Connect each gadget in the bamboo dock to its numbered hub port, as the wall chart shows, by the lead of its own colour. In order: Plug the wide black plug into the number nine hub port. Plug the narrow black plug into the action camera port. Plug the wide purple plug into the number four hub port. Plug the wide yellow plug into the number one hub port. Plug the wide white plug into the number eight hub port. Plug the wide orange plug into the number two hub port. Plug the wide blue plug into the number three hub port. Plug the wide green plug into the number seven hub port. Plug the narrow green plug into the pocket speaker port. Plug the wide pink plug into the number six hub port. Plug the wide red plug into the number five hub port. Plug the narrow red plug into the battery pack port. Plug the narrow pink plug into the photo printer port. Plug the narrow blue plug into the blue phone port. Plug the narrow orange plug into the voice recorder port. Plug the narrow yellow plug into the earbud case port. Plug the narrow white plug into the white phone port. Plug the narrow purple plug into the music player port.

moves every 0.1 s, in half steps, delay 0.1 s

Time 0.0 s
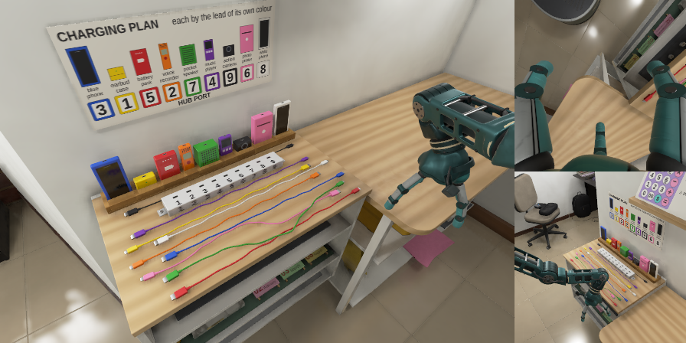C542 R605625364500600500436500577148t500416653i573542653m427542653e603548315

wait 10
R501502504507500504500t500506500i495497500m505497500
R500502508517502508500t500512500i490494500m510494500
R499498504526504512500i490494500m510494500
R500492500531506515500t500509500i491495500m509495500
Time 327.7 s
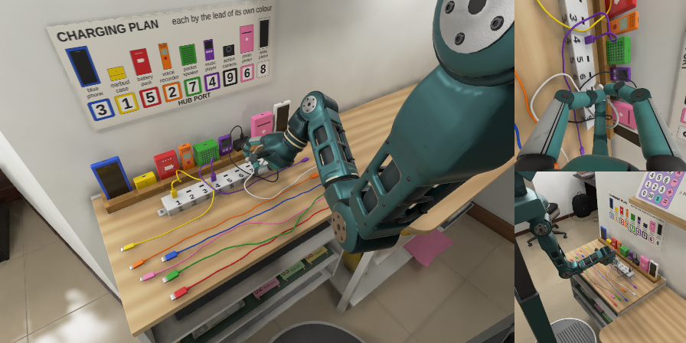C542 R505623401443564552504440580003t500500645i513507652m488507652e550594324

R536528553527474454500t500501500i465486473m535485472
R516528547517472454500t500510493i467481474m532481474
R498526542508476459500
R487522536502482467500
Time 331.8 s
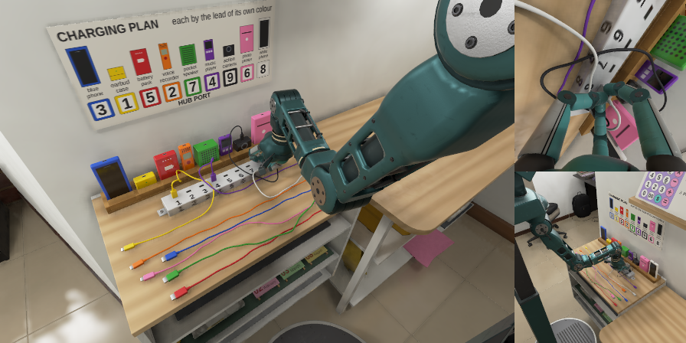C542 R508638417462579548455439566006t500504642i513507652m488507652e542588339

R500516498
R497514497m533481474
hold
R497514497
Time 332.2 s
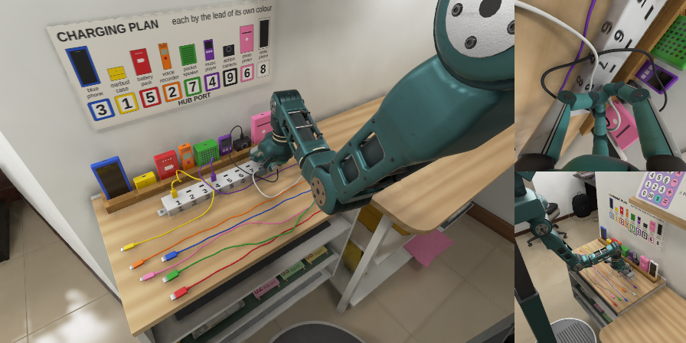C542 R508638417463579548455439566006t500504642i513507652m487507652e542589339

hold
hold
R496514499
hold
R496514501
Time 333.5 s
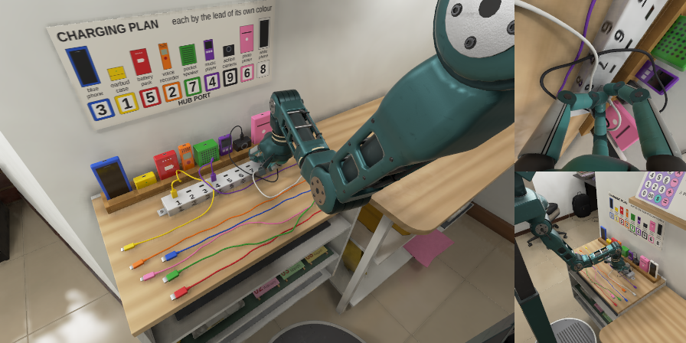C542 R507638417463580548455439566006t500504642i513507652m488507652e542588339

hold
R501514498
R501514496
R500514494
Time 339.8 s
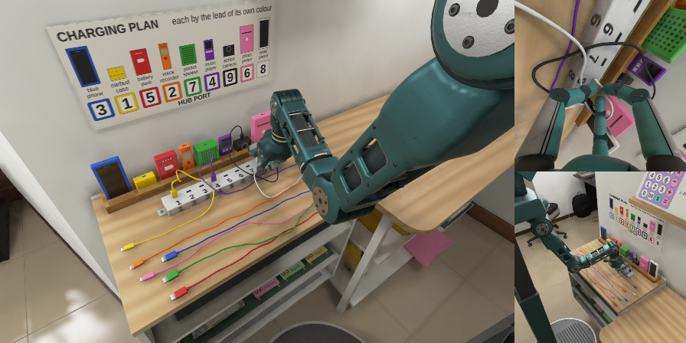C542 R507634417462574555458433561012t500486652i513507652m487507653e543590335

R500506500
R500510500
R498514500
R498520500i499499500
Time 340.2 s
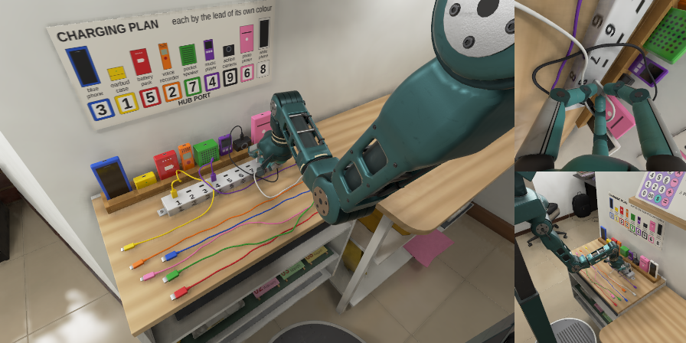C542 R507635417462574556458433561013t500486652i513508653m487508653e543590334

R498522500m502499499
R500516500i497498499m503498498
R500510500i496498499
R500502500t500496502m504498498
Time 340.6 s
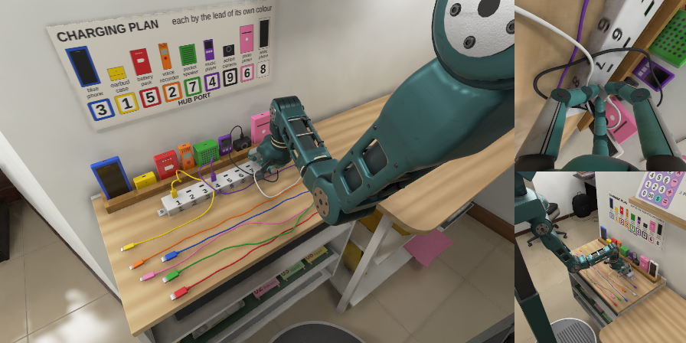C542 R507638417462574556458433561013t500489651i515509653m485508653e543590334

R500492500t500494503i495497498
R500484500t500494503
R500480500t500494502m505497497
R500484500t500498501i495497497m505497498
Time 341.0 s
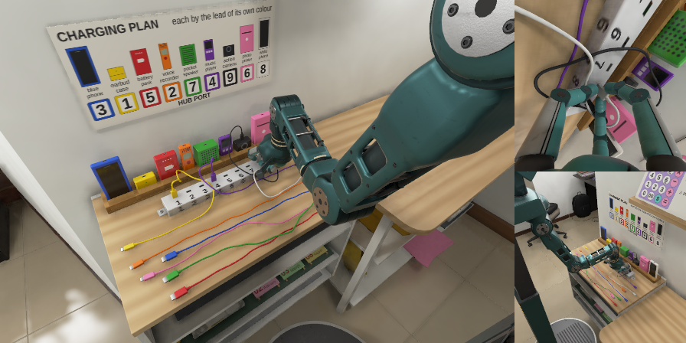C542 R507637417463575555458433562015t500486653i514508654m486508653e543590334

R500490500t500501499i494497497
Rt500502499m505497498
Rt500502499
hold
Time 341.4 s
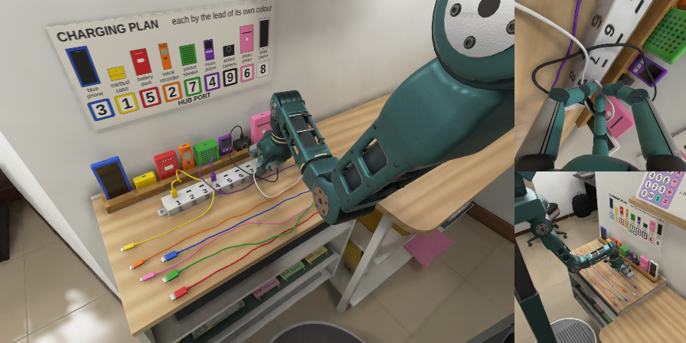C542 R507634417462574556458433561011t500484653i511506652m489507652e543590335

R500508500
R500514500i498499499m502499499
R501520498
R501526498i498499499
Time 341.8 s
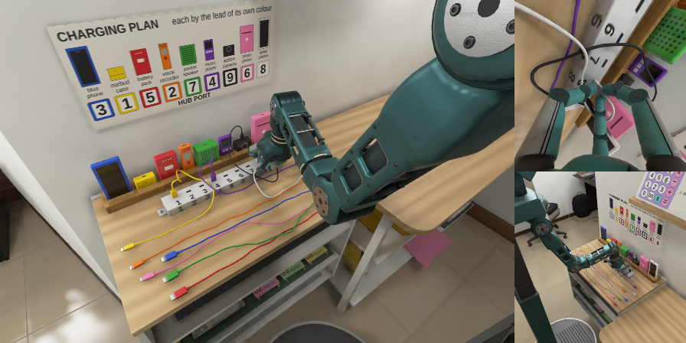C542 R507635418462574556458432561011t500485652i511507652m489507652e543590334

R502528500m502499500
R498528500i497498499
R496514501
R500510500t500496502m505497498
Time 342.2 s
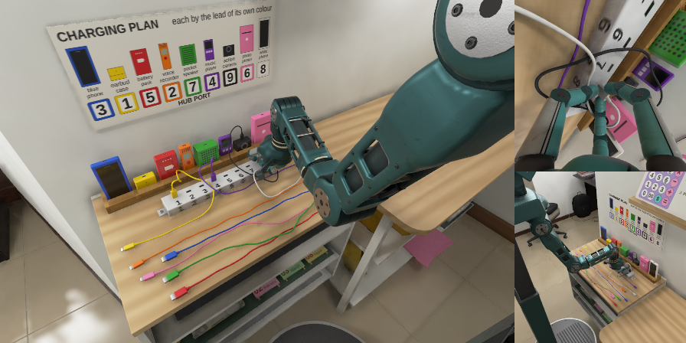C542 R507638417462574556458433561012t500489651i514508653m486508653e543590334

R500510500t500495503
Rt500494503i495497498
Rt500492503i494497498m506497497
R499510502t500491504m506496497
Ri494496498
Rt500490505m507496497
Rt500489505
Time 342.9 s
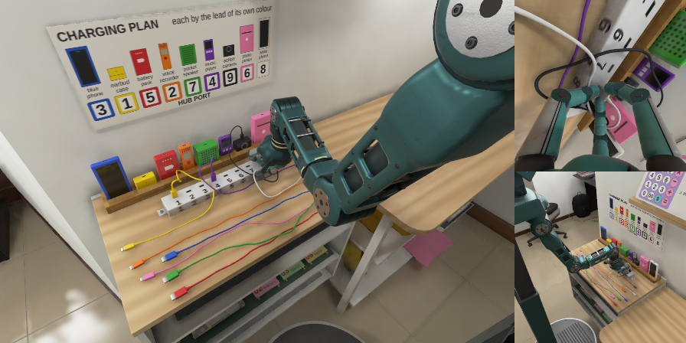C542 R507638417462574556458433561012t500490651i514508653m486508653e543590334

R498504500t500488505i493496497
R498492500m508496497
R500486500t500487505
R500484500i492496497m508495496
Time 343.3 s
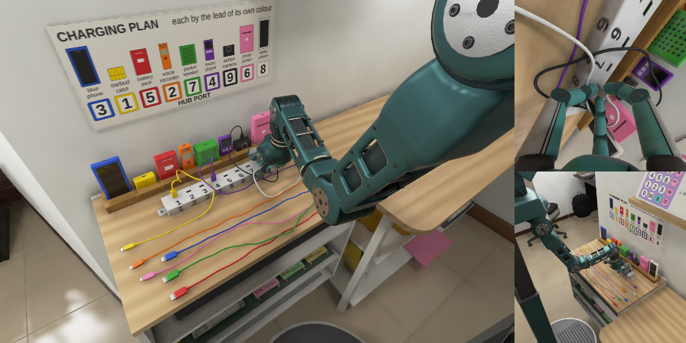C542 R507637417462574555458433561015t500485653i514508653m486508653e543590334

R501488498t500492502i492495496
Rt500495501
R500498500t500502499m508495496
Rt500508498i495497497m506497497
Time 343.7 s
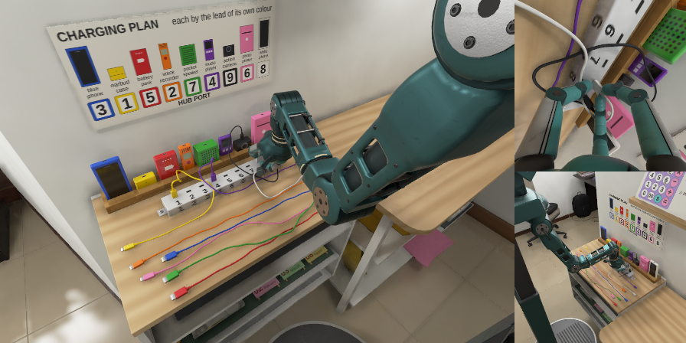C542 R507634417462574556458433561014t500477656i510506652m490506651e543590334

Rt500508497
R500504500t500506498i497498498m504498498
Rm503498498
R500508500i498499499
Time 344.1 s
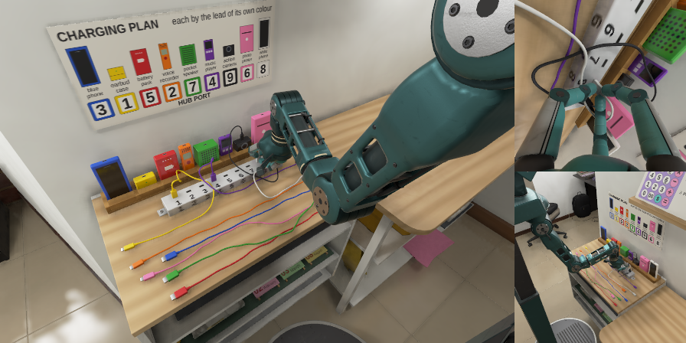C542 R507634417462574556458433561009t500485653i510506651m490506651e543590335

R500514500m502499499
R500518500i499499499
R500520498i499499500m501499500
R500520498i499500500m501500500
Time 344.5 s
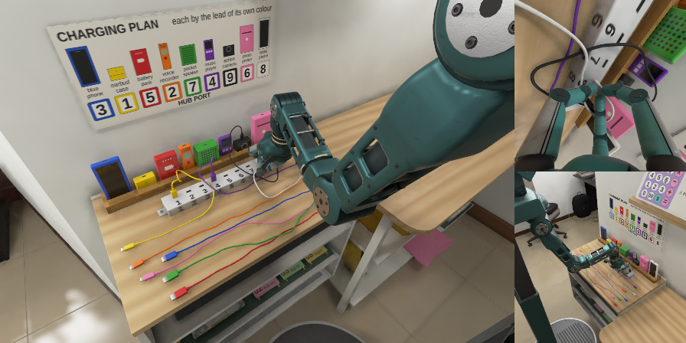C542 R507635418462573557459432560009t500486653i511506651m490506651e543590334

hold
Ri500500501m500500501
Rm500500501
hold
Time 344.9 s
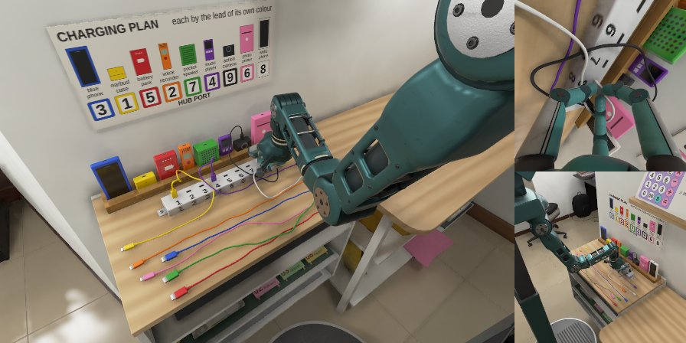C542 R507635418462573557459432560010t500486653i511506651m489506651e543590334

Ri500500501m499500501
R499502502500500500500i500500501
Rm500500501
hold
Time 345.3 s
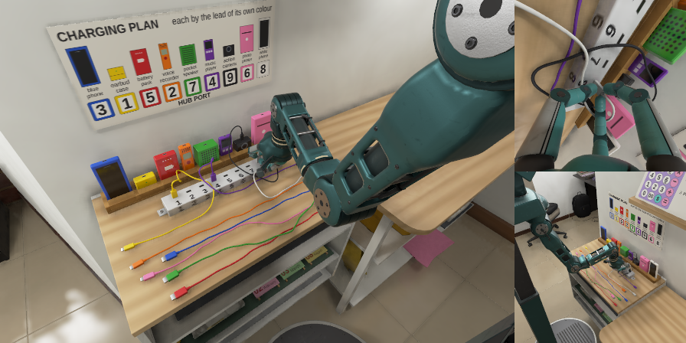C542 R507635417462573557459431560012t500486653i513507653m488507652e543591334

hold
hold
R500500500
Ri499499499
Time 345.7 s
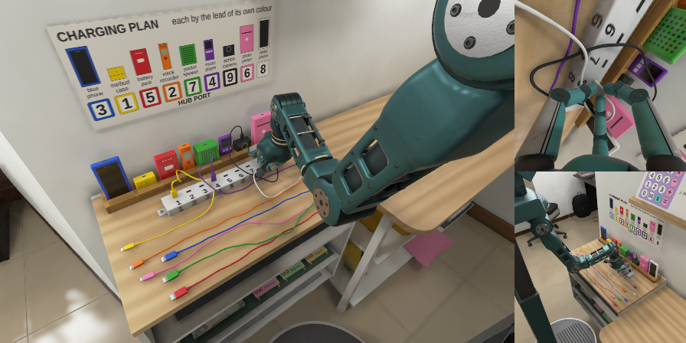C542 R507635418462573557459431560013t500486653i513507653m487507653e543591334

hold
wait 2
R500502500t500498500i501500499m498501500
R500510500498500499500t500496500i503502499m496502500
R501518498i504502500m495503500
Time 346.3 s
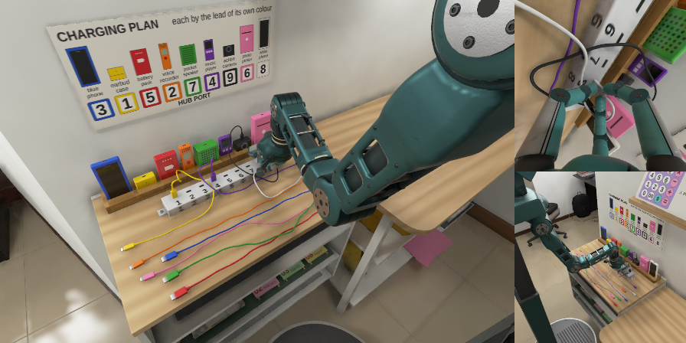C542 R507635418462573557459432560013t500485653i513507653m487507653e543591334

R501514498498500499500i503502500
Rt500498500i502501500m498501500
Rt500496501i501500500
R501500498
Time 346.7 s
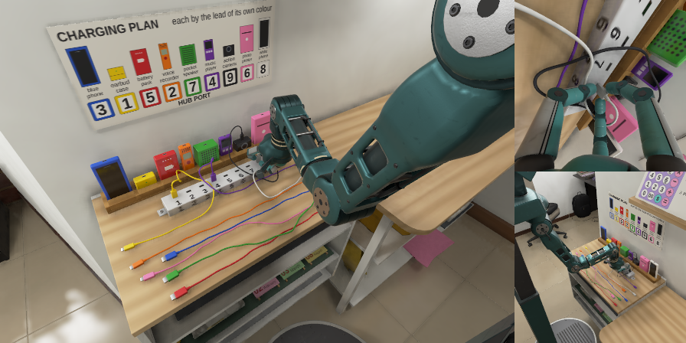C542 R507637417462574556458433561020t500484651i517510652m483510653e543590334

R508488490500500502500t500495502
R515474480t500495502
R524456465503500503500m501500500
R528444458506498500500t500501500
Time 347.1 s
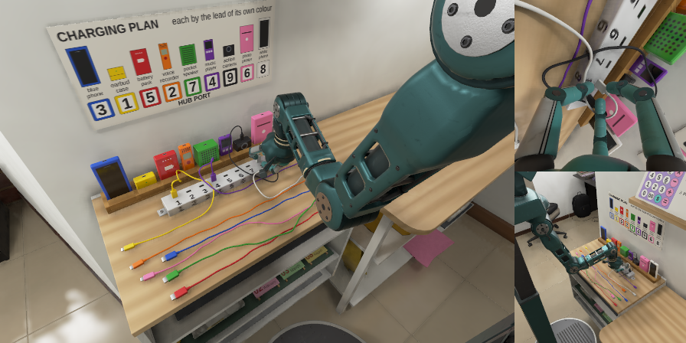C542 R509633414462574556459432561024t500480653i517510652m483510653e544591332

R531448459512488489500t500502499i499500500
R528460466516478473500
R523476478517472463500
R523488486513468455500
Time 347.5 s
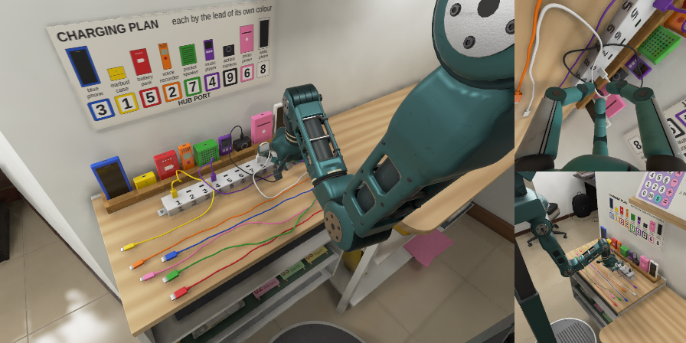C542 R516622405466573559440435546021t500481652i516509652m483510653e547594323

R524496490508466452500
R525500492504468451500
R525504494499470449500
R526506495495472448500
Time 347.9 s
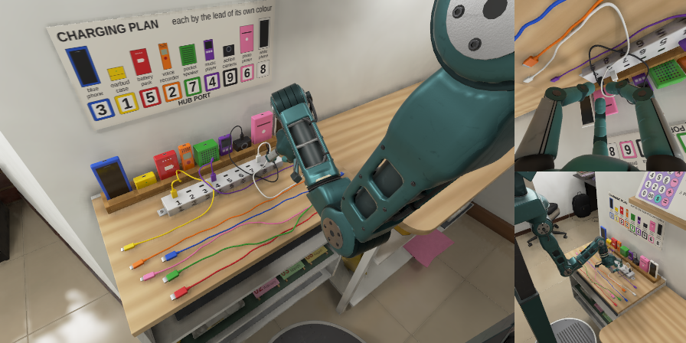C542 R522622403478580555414457528021t500481652i516509652m483510653e545594322

R526508495493474448500
R526510495491476447500
R524512498489476447500
R525514500487476448500
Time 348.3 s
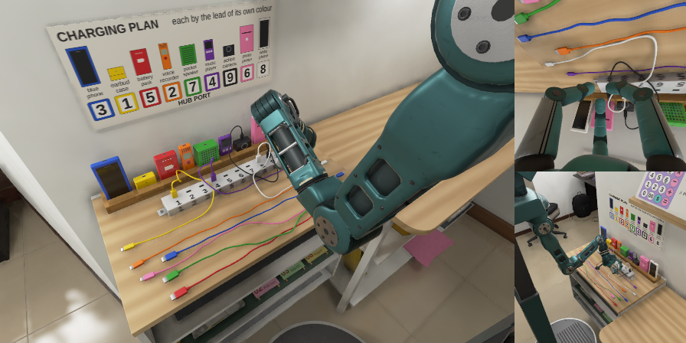C542 R529625402505589546400501508021t500481652i516509652m483510653e542593323

R525516500487478448500
R523518500487478448500
R521518501487476448500
R521520503487474448500
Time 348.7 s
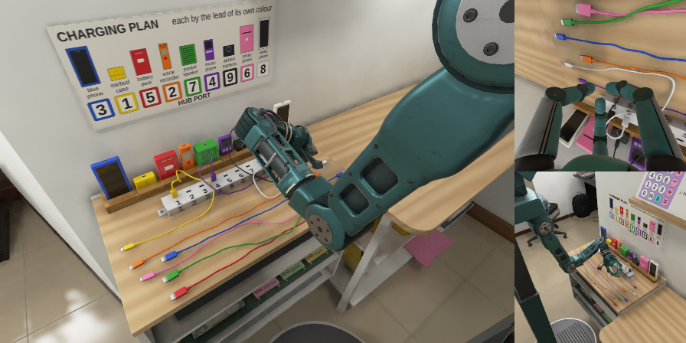C542 R534628402529587540407535491021t500481652i516509652m483510653e539593324

R522522505487474450500
R520524505490476453500
R516524504492478459500
R511520503491482465500
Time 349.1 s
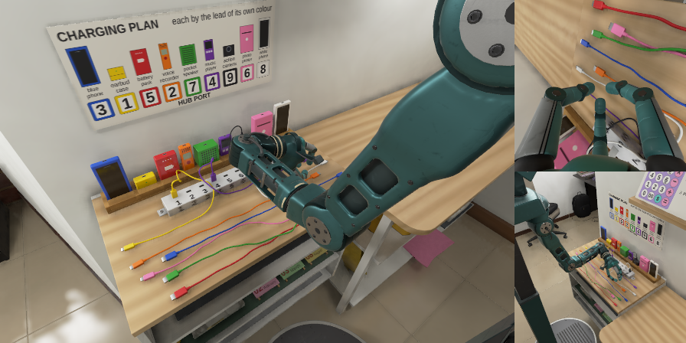C542 R539633403552575540429564471021t500481652i516509652m483510653e538593324

R509514504494486475500
R505510503498490484500
R502506501500496492500
hold
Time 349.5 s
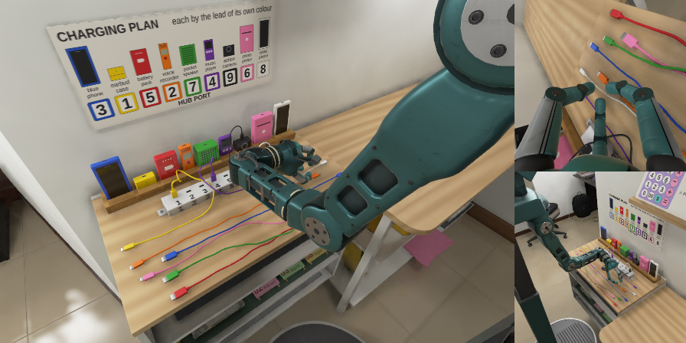C542 R541635404561567542445574462021t500481652i516509652m483510653e537593324

R502500500500500500500
hold
hold
R500500500
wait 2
